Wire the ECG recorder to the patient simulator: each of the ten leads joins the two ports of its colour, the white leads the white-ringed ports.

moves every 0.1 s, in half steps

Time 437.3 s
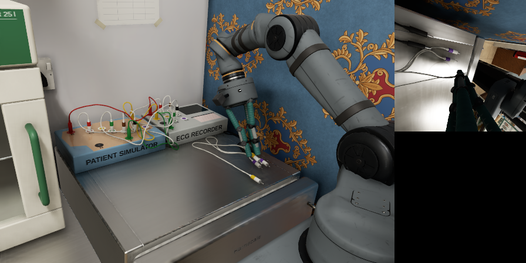C524 R544596437529588463596471505013e550519416

R456448542533510514500
R453450543533510514500
R450452546532508511500
R447454549532508511500
R444456551533510514500
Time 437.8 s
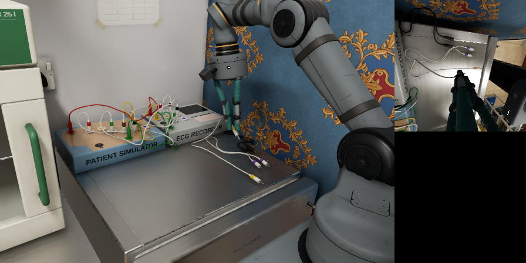C524 R530582450516598491598483489013e551511408

R442454552535510514500e494494481
R439456555534510512500e486504487
R435460558534510512500
R432464563534508512500
R431464565533508514500
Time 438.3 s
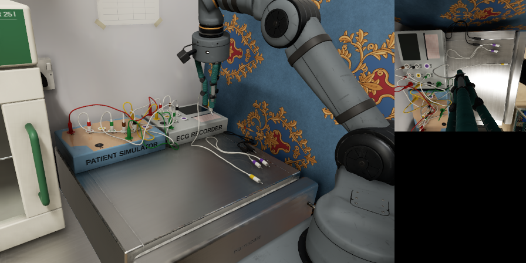C524 R513571466505598521597500477013e546511406

R426468567535508514500
R423476571536508512500
R419486574534508512500
R419498576534508512500e454546511
R423520571532508511500e456560510
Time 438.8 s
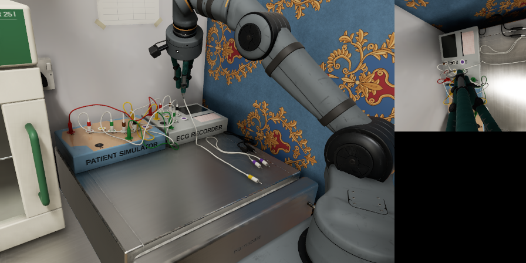C524 R490568487498586552593520471013e531521409

R432542563530508510500
R449558550530506510500
R468566531528506512500
R486558516524506510500
R494546506519504507500
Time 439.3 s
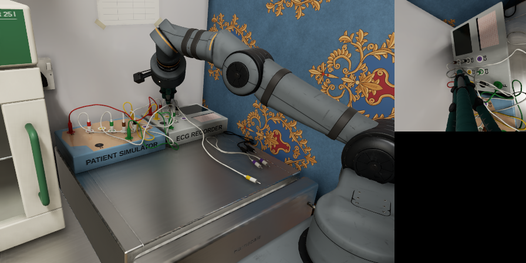C524 R481581495495572569589534471013e529536407

R497536501511502504500
R500522500
R502512501
hold
hold
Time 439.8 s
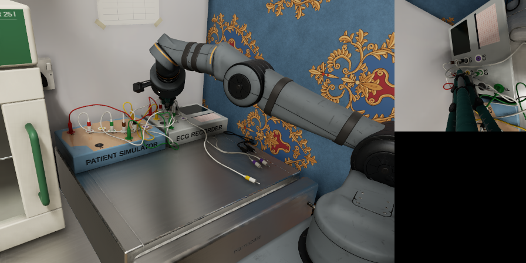C524 R481585495495570572589536471013e530541405

R502502501
hold
hold
hold
hold
